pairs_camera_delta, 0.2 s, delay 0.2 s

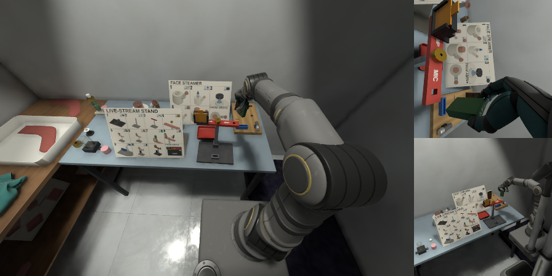R 172 -155 640, 42 39 82, -46 -69 56, 31, tips 13 17 104, 19 61 105, 6 60 105. Base. Head 2 52. Camera 1543, 0 -62 -78

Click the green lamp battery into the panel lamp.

position x=-94 y=-52 z=-31 rotation rx=+0.0 ry=-13.5 rz=-16.6 grip=-14 thumb thumb_x=+1 thumb_y=+14 thumb_z=-3 index index_x=+0 index_y=-6 index_z=-1 middle middle_x=+0 middle_y=-7 middle_z=-2 | base forward=+0 left=+0 turn_left=+0.0 | head pan=-0.1 tilt=-0.2
